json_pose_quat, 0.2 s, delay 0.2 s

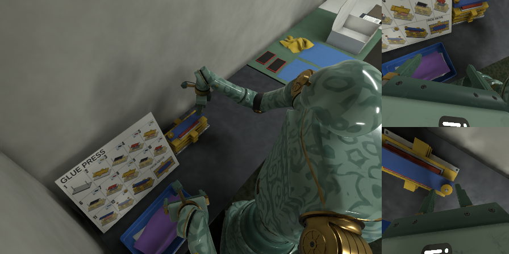R 440 -373 123, 7 1 -100, 15 -99 0, 47. L 400 109 213, 27 -57 -78, -90 -44 1, 110. Base. Camera 315 383 992, 13 -59 -80, -98 -21 0
{"right": {"position": [0.440, -0.373, 0.123], "rotation": [0.002, -0.997, -0.073, -0.036], "gripper": 0.047}, "left": {"position": [0.400, 0.109, 0.213], "rotation": [0.180, 0.802, -0.498, 0.279], "gripper": 0.110}, "base": [0.000, 0.000, 0.000]}

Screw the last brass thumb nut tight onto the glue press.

{"right": {"position": [0.439, -0.376, 0.110], "rotation": [0.000, -0.997, -0.072, -0.004]}}
